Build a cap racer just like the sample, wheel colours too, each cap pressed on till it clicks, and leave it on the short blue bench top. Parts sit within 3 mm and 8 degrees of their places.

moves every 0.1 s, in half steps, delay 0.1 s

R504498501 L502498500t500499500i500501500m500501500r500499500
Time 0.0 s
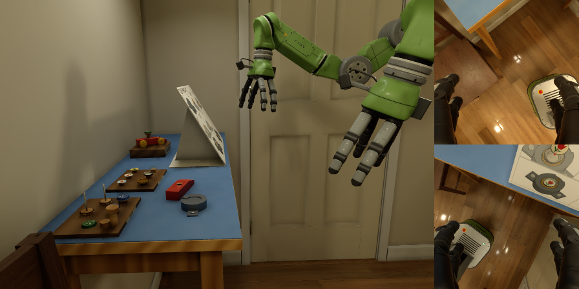C513 R532522488486599492460501592126t518426647i518574647m482574647r482426647e609496484 L561536368471594517563506578126t518574647i518426647m482426647r482574647e646507384

R512494510500498502500 L486500500502500498500t500494500i500506500m500506500r500494500
R527488523499494504500 L458502497507500497500t500488500i500512500m500512500r500488500
R537482533497490506500 L430498505509498495500t500489500i500511500m500511500r500489500
R542480538497488506500 L410494515507496497500t500491500i500511500m500511500r500489500
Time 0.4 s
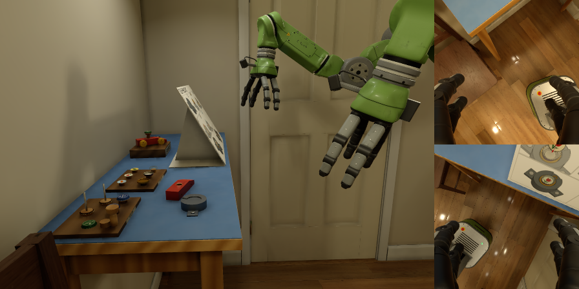C513 R537520492483598491457501590126t518426647i518574647m482574647r482426647e613497486 L552537368473594521562501578110t518563647i518437647m482437647r482563647e637506380

R546480540497488506500 L404488531506492501500t500494500i500511500m500511500r500489500
R546480540499490506500 L405482545505490505500t500495500i500511500m500511500r500489500
R546478540499490506500 L410478556505490507500t500495500i500511500m500511500r500489500
R546478540497488508500 L413474562505490509500t500493500i500511500m500511500r500489500e437496504
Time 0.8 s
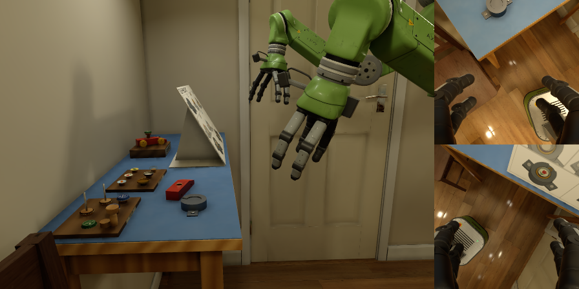C513 R545516499480597489450500587126t518426647i518574647m482574647r482426647e620495489 L534535375472593523558498581091t518556647i518449647m482449647r482551647e624504377

R546480542497488508500 L416472565504490511500t500492500i500511500m500511500r500489500
R546480542497488506500 L418472567504490511500t500492500i500512500m500512500r500488500
R541482535497490504500e535474510 L420472568504488511500t500491500i500512500m500512500r500488500e468494509
R534484528499492504500 L420470568504488513500t500491500i500512500m500512500r500488500e446486521
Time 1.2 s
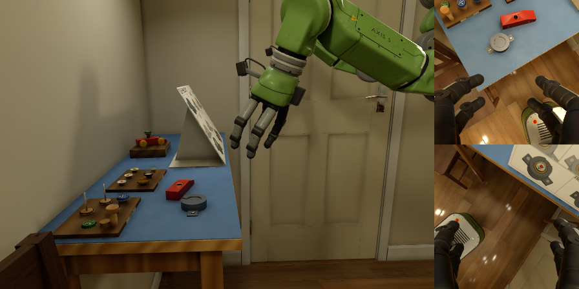C513 R555511509475596484442499581126t518426647i518574647m482574647r482426647e631492493 L513529391463590523551499586065t518545647i518464647m482464647r482536647e607501380

R521490518 L420470568504490511500t500492500i500512500m500512500r500488500
R509496508500498500500 L420470568505490509500t500489500i500513500m500513500r500487500
L420470568505488509500t500488500i500513500m500513500r500487500
L422470564504488511500t500487500i500506500m500506500r500494500
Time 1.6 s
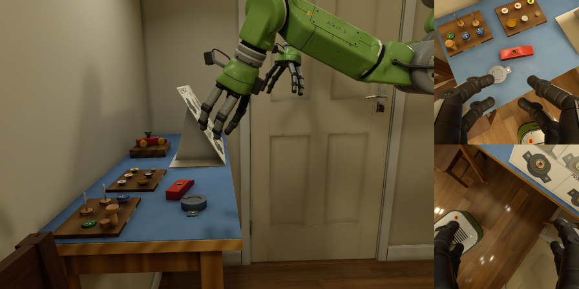C513 R557510511475595484440498580126t518426647i518574647m482574647r482426647e633490493 L495522406457587522544499590036t518531647i518479647m482479647r482521647e594494386

L436474554505492509500t500487500i500505500m500505500r500495500
L457480539503494507500t500496499i500503499m500503499r500497499
L478486523503496507500t500490496i500517493m500517493r500483493
L492492509501498504500t500496500i500501500m500501500r500499500
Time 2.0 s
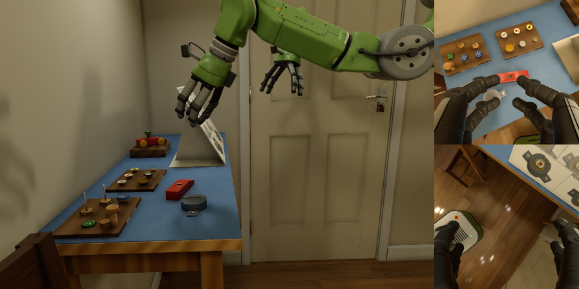C513 R557510511475595484440498580126t518426647i518574647m482574647r482426647e633490493 L484519415452585522540498592017t518520646i518487645m482487645r482513645e587489390

R504498499 Lt500494499i500507498m500507498r500493498
Lt500487495i500515493m500515493r500485493
Lt500500501i500497501m500497501r500503501
Li500489504m500490504r500510504
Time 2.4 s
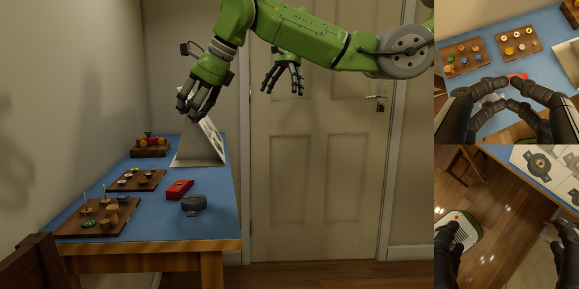C513 R558510511475595484440498580126t518426647i518574647m482574647r482426647e633490493 L483518415452585522540499592000t518510644i518496642m482494643r482506643e587489390

Lr500510503
R504498499 L504498499
Lm500498500r500502500
hold
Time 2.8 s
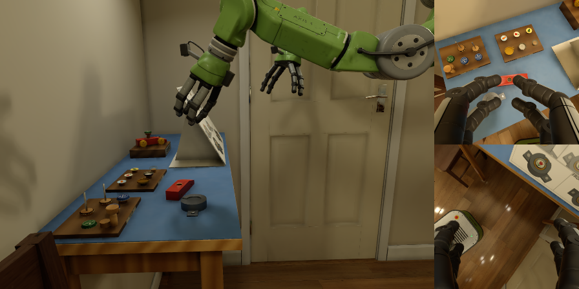C513 R558510511475595484440498580126t518426647i518574647m482574647r482426647e634490493 L484518415452585522540499592015t518516647i518484647m482484647r482516646e587490390

hold
R502498500
B503503500
B512509500
B524518501
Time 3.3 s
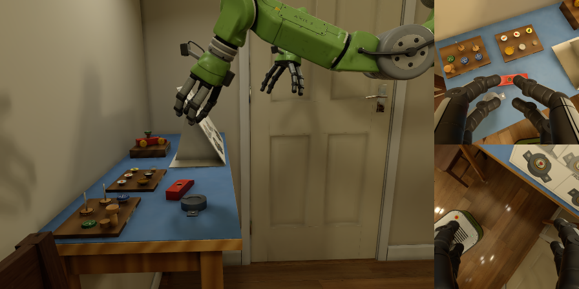C513 R557510511475595484440498580126t518426647i518574647m482574647r482426647e633490493 L483518415451585522540499592016t518516647i518484647m482484647r482516646e586490390

B534526501
B540531501
B543532501
B542531501
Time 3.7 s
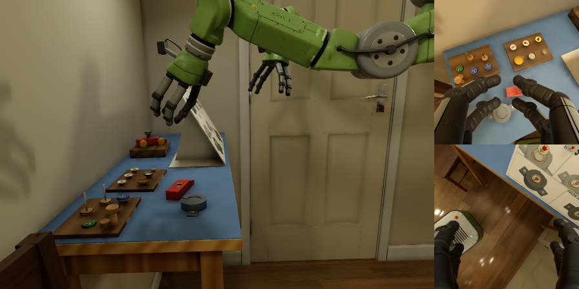C513 R539510504475595484440498580126t518426647i518574647m482574647r482426647e611490485 L465518407451585522539499592016t518516647i518484647m482484647r482516646e565489382

B536527501
B527520501
B515511500
hold
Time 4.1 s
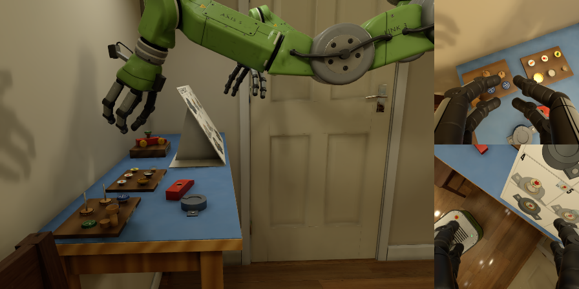C513 R521510497475596484440498580126t518426647i518574647m482574647r482426647e598490480 L447519400452585522539498592016t518516647i518484647m482484647r482516646e552490376

hold
hold
hold
hold
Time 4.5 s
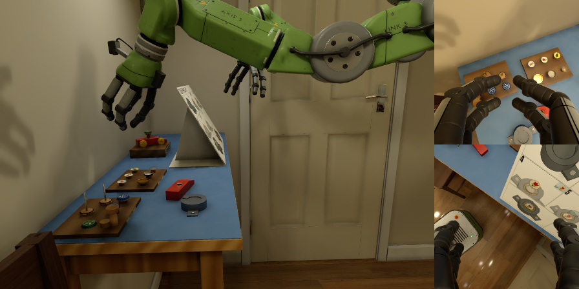C513 R523510498474595483440498580126t518426647i518574647m482574647r482426647e598490480 L449517401451584522539499592016t518516647i518484647m482484647r482516646e552490376

hold
hold
hold
hold
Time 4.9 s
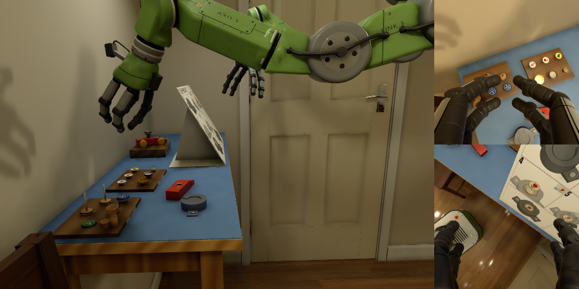C513 R521510497475595484440498580126t518426647i518574647m482574647r482426647e597490480 L447519401452585522539499592016t518516647i518484647m482484647r482516646e551490376

hold
R502502500 L502500500
R500512500e496512501 L500512500e496510501
R500526498e496526501 L500528500e498526502
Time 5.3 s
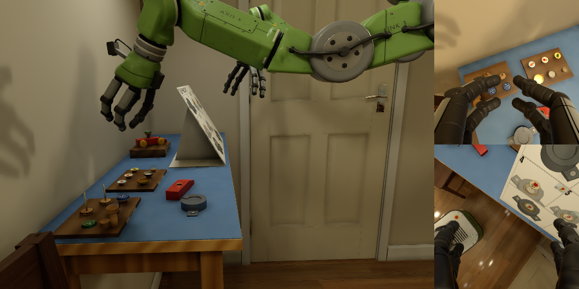C513 R522510497475595484440498580126t518426647i518574647m482574647r482426647e598490480 L448518401451585522539499592016t518516647i518484647m482484647r482516646e551490376

R500540498e498540502 L502540498e498538500
R502548498e498548502 L502548498e500544500
R504550501e498550502 L502550500e500546500
R504548501e498550502 L504546501e498546502
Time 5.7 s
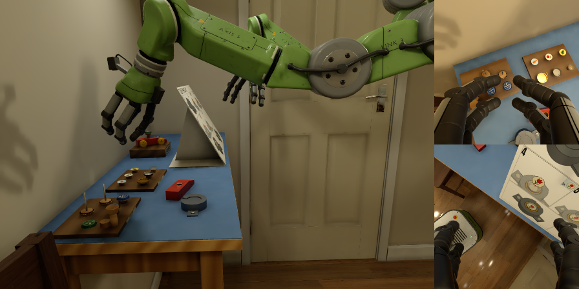C513 R522520497475595484440498580126t518426647i518574647m482574647r482426647e598501480 L448528401452585522539499592016t518516647i518484647m482484647r482516646e552500376

R502542500e496544501 L502540500e498544502
R502542498e496542501 L502542498e496542501
R502542498e498544502 L502542498e498542500
R502540498e496544501 L502540498e498542500
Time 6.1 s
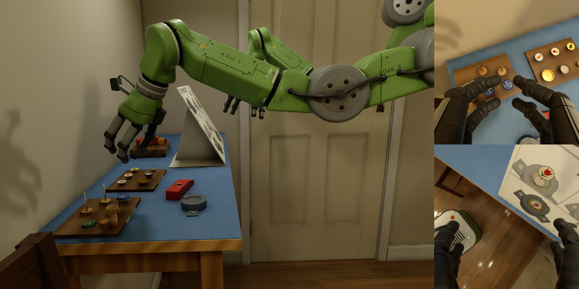C513 R522530497475595484440498580126t518426647i518574647m482574647r482426647e598511480 L448538401452585522539499592016t518516647i518484647m482484647r482516646e552510376

R502542500e496544501 L502540500e498542502
R502542500e498542502 L502540500e496542501
R504534499e498536502 L502534500e496538501
R502518498e496524501 L502520500e496528501
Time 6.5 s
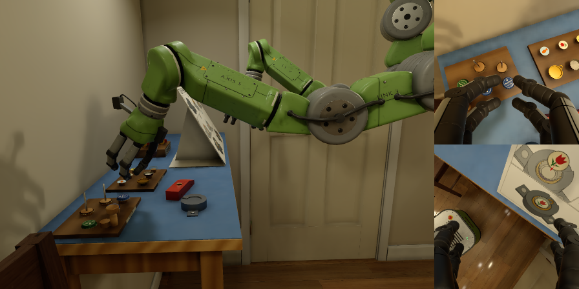C513 R522538497475595484440498580126t518426647i518574647m482574647r482426647e598518480 L448546401451585522539499592016t518516647i518484647m482484647r482516646e552517376

hold
R502498500
hold
hold
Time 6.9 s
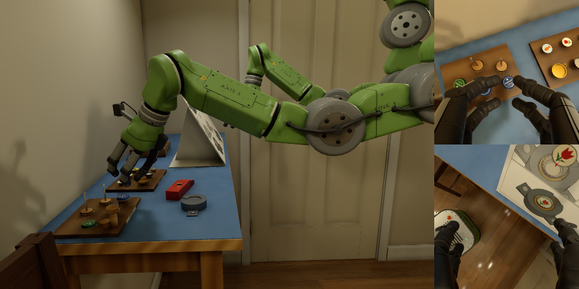C513 R522541497475595484440498580126t518426647i518574647m482574647r482426647e597521480 L448549401451585522539499592016t518516647i518484647m482484647r482516646e551520376

hold
L483504503500494500500
L464508508500486502500
L451512512500480502500
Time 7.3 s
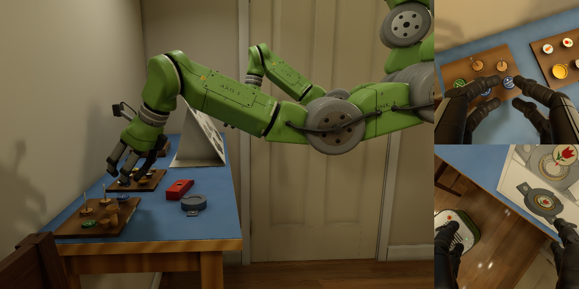C513 R522541497475595484440498580126t518426647i518574647m482574647r482426647e597521480 L447549401451585521538499593016t518516647i518484647m482484647r482516646e550520377

L447514515498476502500
L453510512497480504500
L468506509499486504500
L485502504
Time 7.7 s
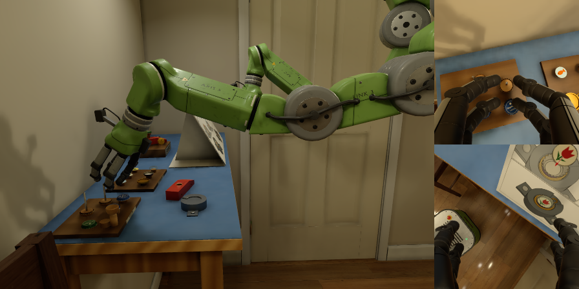C513 R521541497475595484440498580126t518426647i518574647m482574647r482426647e597521480 L435553404448584512523500597016t518516647i518484647m482484647r482516646e542513381

R504498499
hold
hold
L491510503
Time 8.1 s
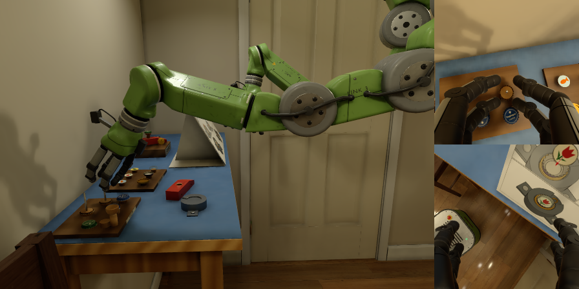C513 R522541497475595484440498580126t518426647i518574647m482574647r482426647e598521480 L433553404447584511521500598016t518516647i518484647m482484647r482516646e542513382

L483520505
L483520505
L489518502
L496510499
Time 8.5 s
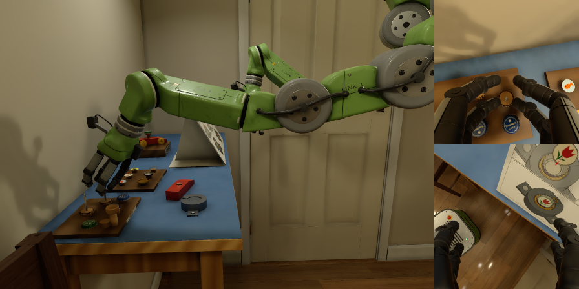C513 R522541497475595484440498580126t518426647i518574647m482574647r482426647e598521480 L430557405447584511521500598016t518516647i518484647m482484647r482516646e539511382

hold
hold
Lt500497500i500503500m500503500r500498500
Lt500495500i500505500m500505500r500495500
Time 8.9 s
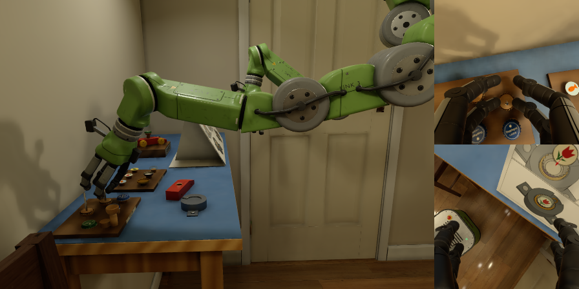C513 R522541497475595484440498580126t518426647i518574647m482574647r482426647e598521480 L429558405447584511521500598016t518516647i518484647m482484647r482516646e539511382

Lt500495500i500505500m500505500
Lt500495500i500505500m500505500r500495500
Lt500495500i500505500m500505500r500495500
Lt500495500i500505500m500505500r500495500
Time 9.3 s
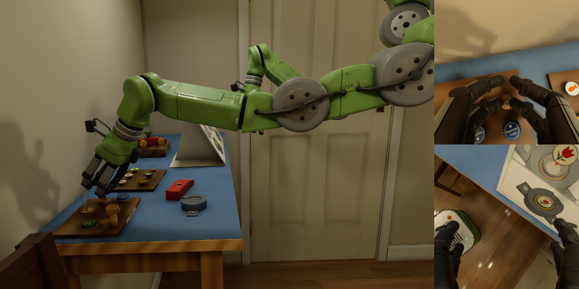C513 R522541497475595484440498580126t518426647i518574647m482574647r482426647e598521480 L429558405447584511521500598005t518510647i518489647m482489647r482511646e539511382

Lt500496500i500505500m500505500r500495500
Lt500498499i500503498m500504498r500497498
Lt500495497i500508496m500509496r500492496
Lt500498498i500504497m500505497r500495497
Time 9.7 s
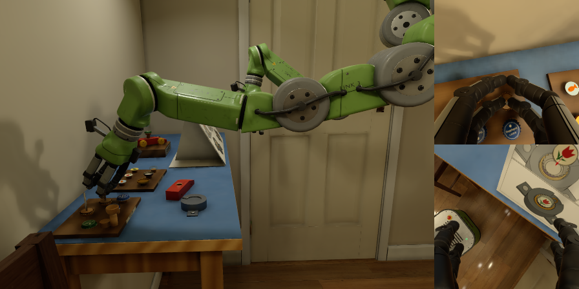C513 R522541497475595484440498580126t518426647i518574647m482574647r482426647e598521480 L429558405447584511521500598000t518506647i518493647m482492647r482509647e539511382

Li500504498
L502494500t500498499
L502476500
L506456499
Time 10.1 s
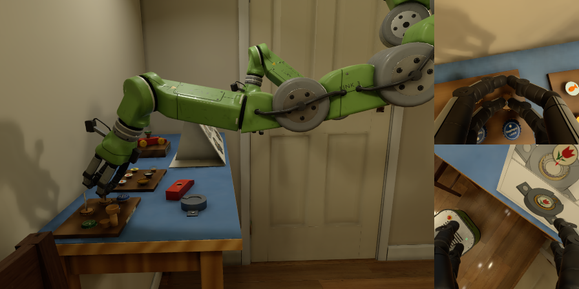C513 R522541497475595484440498580126t518426647i518574647m482574647r482426647e598521480 L429557405447584511521500598000t518506646i518493646m482492647r482509646e538510382

L531448497
L560456494
L583474490
L595494488500502500500
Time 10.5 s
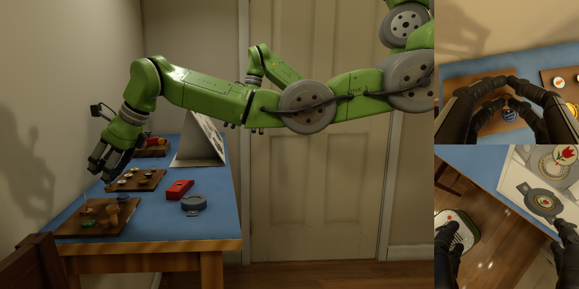C513 R522541497475595483440498580126t518426647i518574647m482574647r482426647e598521480 L437548404446583511521500598000t518506646i518493646m482492647r482509646e547516381

L599506488
L597508490
L593516491e569546487
L585528492498502498500
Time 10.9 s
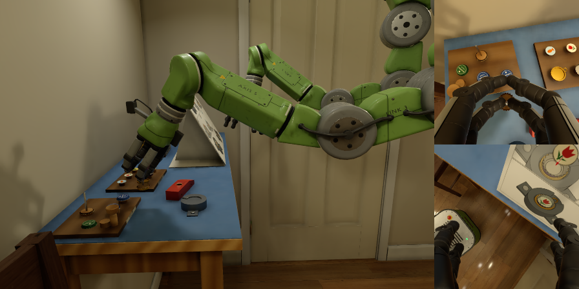C513 R522541497475595483440498580126t518426647i518574647m482574647r482426647e597521480 L458548402446583512521500598000t518506646i518493646m482492647r482509646e564527378

L554544493
L521552497500502498500
L504544499
L502526498
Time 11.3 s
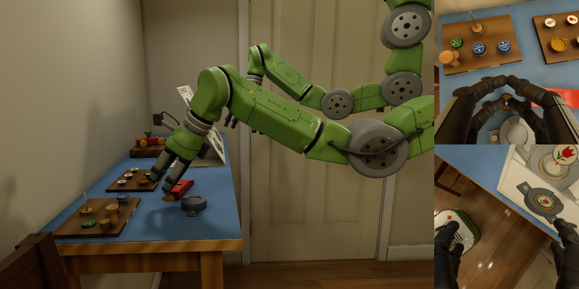C513 R522541497475595484440498580126t518426647i518574647m482574647r482426647e597521480 L467558401447584512523500597000t518506646i518493646m482492647r482509646e572532376

L502510498
hold
L504498501
hold
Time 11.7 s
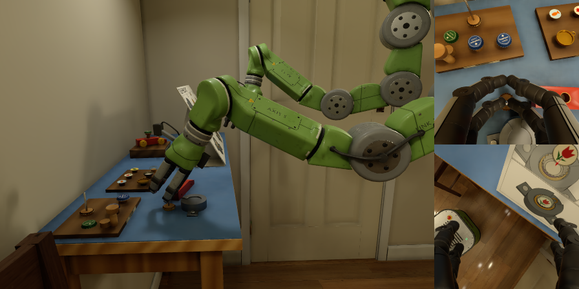C513 R522541497475595484440498580126t518426647i518574647m482574647r482426647e597521480 L467560401447584512523500597000t518506646i518493646m482492647r482509646e572533376

hold
Lt500500499i500501499m500502499r500498499
Lt500506500i500495500m500496500r500504500
Lt500509500i500491500m500493500r500507500
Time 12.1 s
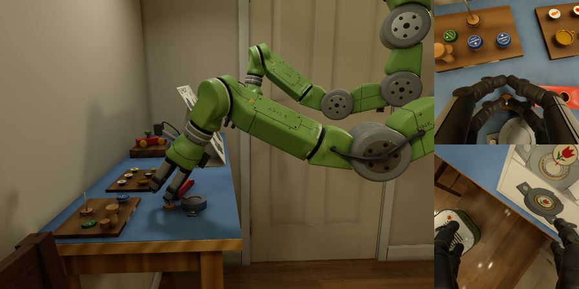C513 R522541497475595484440498580126t518426647i518574647m482574647r482426647e597521480 L467560401447584512523500597000t518507646i518493646m482492647r482509646e572533376

Lt500508501m500492500r500507500
Li500494501
Lm500498500
hold
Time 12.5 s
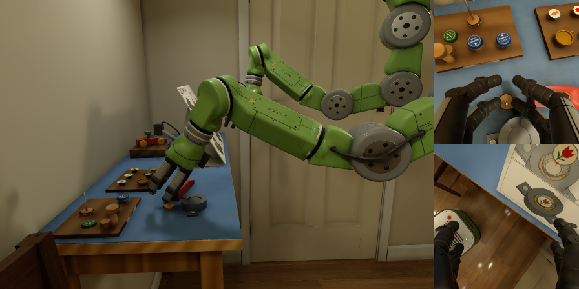C513 R522541497475595484440498580126t518426647i518574647m482574647r482426647e597521480 L468560401447584512523500597015t518516647i518485646m482484646r482516646e572533376

hold
L500476498
L496454497500498500500
L477446494500496500500
L451452488500494500500
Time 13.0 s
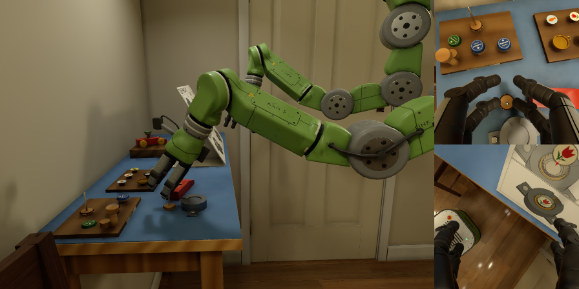C513 R522541497475595484440498580126t518426647i518574647m482574647r482426647e597521480 L466554400446584512522500598016t518516647i518484647m482484646r482516646e569530377

L426470482500494500500
L414490480500494500500
L409498477500494500500
L409498477500494500500
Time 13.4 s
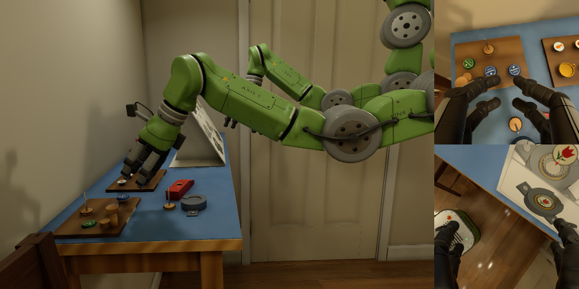C513 R522541497475595484440498580126t518426647i518574647m482574647r482426647e597521480 L452549397447584510518500598016t518516647i518484647m482484646r482516646e557523378

L415496478500494502500
L424496479
L446502485500496502500
L467506490
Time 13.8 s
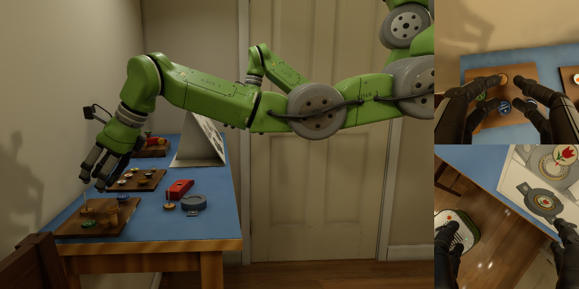C513 R522541497475595484440498580126t518426647i518574647m482574647r482426647e598521480 L432549392447584507514500599016t518516647i518484647m482484646r482516646e540510377

L485504495
hold
hold
hold
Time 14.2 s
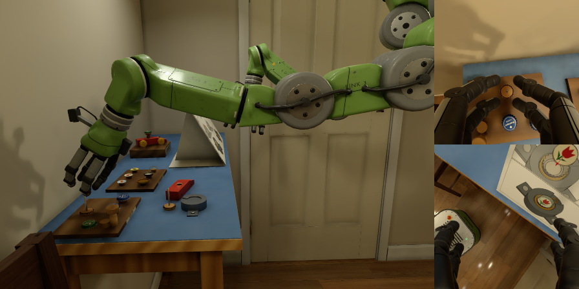C513 R522541497475595484440498580126t518426647i518574647m482574647r482426647e598521480 L428550391447584507513500599016t518516647i518484647m482484646r482516646e538509377

L491516503
L481534505502498502500
L481536503
L486528502
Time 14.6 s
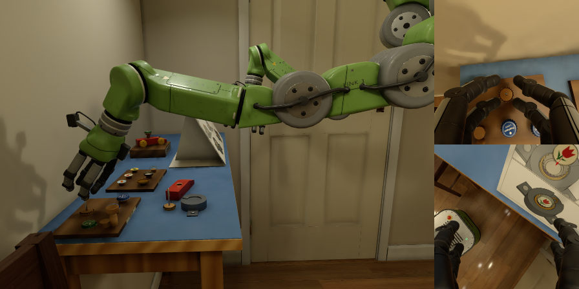C513 R522541497475595484440498580126t518426647i518574647m482574647r482426647e597521480 L426555392446584507512500599016t518516647i518484647m482484646r482516646e536508378

L494514501
hold
hold
Lt500497500i500503500m500502500r500498500
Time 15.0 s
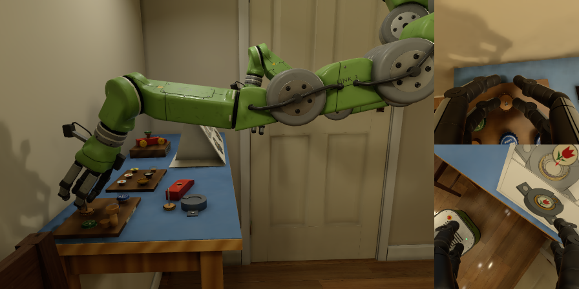C513 R522541497475595484440498580126t518426647i518574647m482574647r482426647e598521480 L424558392446584507512500599016t518516647i518484647m482484646r482516646e535507378

L502498498t500495500i500505500m500505500r500496500
Lt500495500i500505500r500496500
Lt500495500i500505500m500505500r500496500
Lt500495500i500505500m500505500r500496500
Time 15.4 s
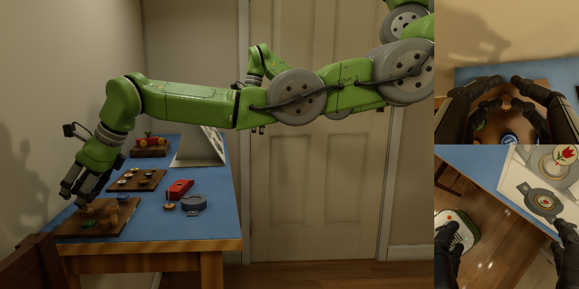C513 R522541497475595484440498580126t518426647i518574647m482574647r482426647e598521480 L424558392446584507512500599007t518511647i518488647m482488647r482513646e535507378

Lt500495500i500505500m500505500r500496500
Lt500495500i500506500m500505500r500496500
Lt500497500m500502500r500495500
Lt500497498i500505497m500505497r500496498
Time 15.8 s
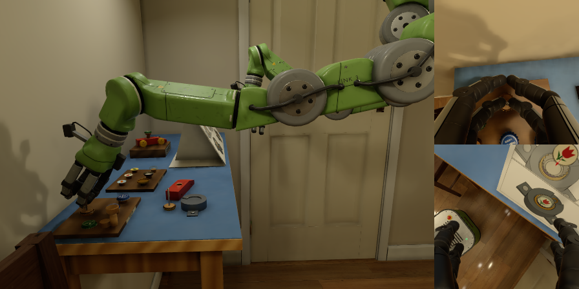C513 R522541497475595484440498580126t518426647i518574647m482574647r482426647e598521480 L424558392446584507512500599000t518506647i518493648m482492647r482510647e535507378

Li500505496r500495497
Lt500497498i500505497
L502496500m500505498r500496498
L502476500
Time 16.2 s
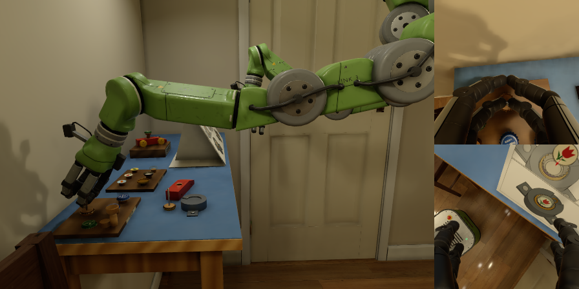C513 R522541497475595484440498580126t518426647i518574647m482574647r482426647e598521480 L424558392446584507512500599000t518506646i518493646m482493646r482509646e535507378

L506454499
L532446493
L565456487e546542493
L590476481e562562490
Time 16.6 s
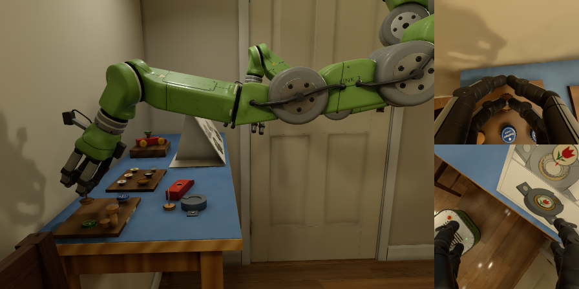C513 R522541497475595484440498580126t518426647i518574647m482574647r482426647e598521480 L428549391445583507512500599000t518506646i518493646m482493646r482509646e540511377

L601494478500498498500e573564488
L605506477
L605508477
L603510477498498498500
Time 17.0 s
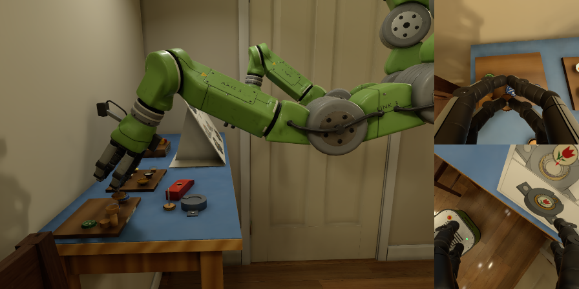C513 R522541497475595483440498580126t518426647i518574647m482574647r482426647e597521480 L449548387445583507511500599000t518506646i518493646m482493646r482509646e558524374

L599516476i500504498
L574536484
L538556492
L513554496
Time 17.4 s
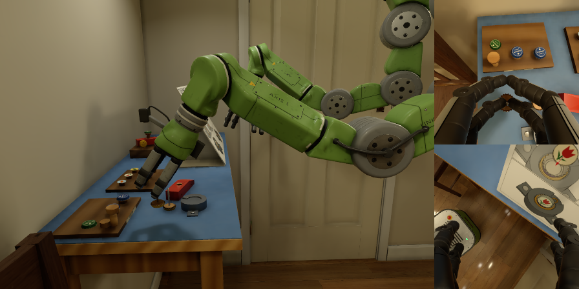C513 R522541497475595483440498580126t518426647i518574647m482574647r482426647e597521480 L466552383445583506511500599000t518506646i518493646m482493646r482509646e571530372

L502536498
L502518498
hold
hold
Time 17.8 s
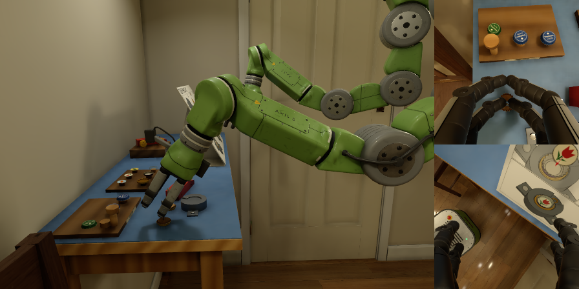C513 R521541497475595484440498580126t518426647i518574647m482574647r482426647e597521480 L467560383446584506510500599000t518506646i518493646m482493646r482509646e574533372

hold
Lt500498498
Lt500500499i500502499m500502499r500498499
Lt500506500i500496500m500497500r500502500
